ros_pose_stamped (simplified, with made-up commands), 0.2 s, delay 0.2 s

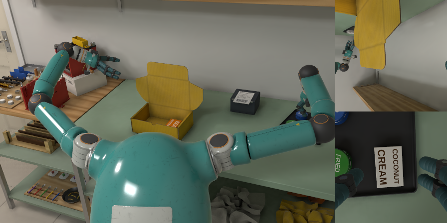R 472 -616 98, 25 -25 -93, -55 -83 7, 65, tips 0 -42 146, 12 41 146, -12 40 147. L 620 240 271, 22 -86 -46, 98 20 9, 126, tips 0 75 145, 12 -74 146, -12 -73 146. Base. Camera -953 -219 942, 86 13 -49, 11 -99 -7
right_pose: {position: {x: 0.4718, y: -0.6164, z: 0.0981}, orientation: {x: 0.943, y: -0.280, z: 0.158, w: 0.086}}
right_gripper: {position: 0.0655}
right_thumb: {thumb_x: 0.0000, thumb_y: -0.0421, thumb_z: 0.1455}
right_index: {index_x: 0.0115, index_y: 0.0405, index_z: 0.1464}
right_middle: {middle_x: -0.0115, middle_y: 0.0404, middle_z: 0.1465}
left_pose: {position: {x: 0.6203, y: 0.2396, z: 0.2710}, orientation: {x: 0.557, y: 0.649, z: -0.298, w: 0.424}}
left_gripper: {position: 0.1261}
left_thumb: {thumb_x: 0.0000, thumb_y: 0.0754, thumb_z: 0.1453}
left_index: {index_x: 0.0115, index_y: -0.0740, index_z: 0.1464}
left_middle: {middle_x: -0.0115, middle_y: -0.0734, middle_z: 0.1465}
base: {forward: 0.0000, left: 0.0000, turn_left: 0.000}

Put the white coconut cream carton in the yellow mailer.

right_pose: {position: {x: 0.4741, y: -0.6183, z: 0.0744}, orientation: {x: 0.946, y: -0.269, z: 0.161, w: 0.089}}
right_gripper: {position: 0.0664}
right_index: {index_x: 0.0115, index_y: 0.0409, index_z: 0.1465}
right_middle: {middle_x: -0.0115, middle_y: 0.0407, middle_z: 0.1466}
left_pose: {position: {x: 0.6201, y: 0.2398, z: 0.2711}, orientation: {x: 0.557, y: 0.649, z: -0.298, w: 0.424}}
left_thumb: {thumb_x: 0.0000, thumb_y: 0.0753, thumb_z: 0.1453}
left_index: {index_x: 0.0115, index_y: -0.0743, index_z: 0.1461}
left_middle: {middle_x: -0.0115, middle_y: -0.0738, middle_z: 0.1463}
base: {forward: 0.0000, left: -0.0002, turn_left: 0.000}
